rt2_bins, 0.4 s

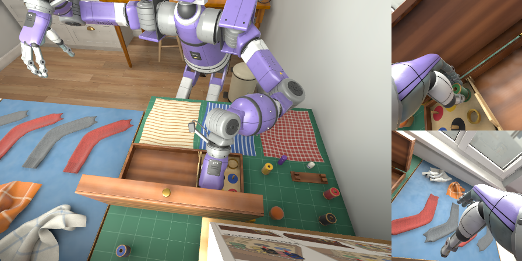R 497 -295 1038, 0 0 -100, 100 0 0, 96, tips 15 -12 123, 21 106 124, 4 106 125, -13 107 122. L 630 264 820, 0 -2 -100, -98 -18 0, 19, tips 15 -29 124, 24 -61 125, 8 -64 125, -10 -43 56. Base. Camera 818 304 1379, -55 -21 -81, -36 93 0

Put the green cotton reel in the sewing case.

0 128 128 128 128 128 128 0 128 128 128 128 128 128 128 128 128 128 128 128 128 128 125 128 128 128 245 128 128 128 128 128 128 128 128 128 128 128 128 128 128 128
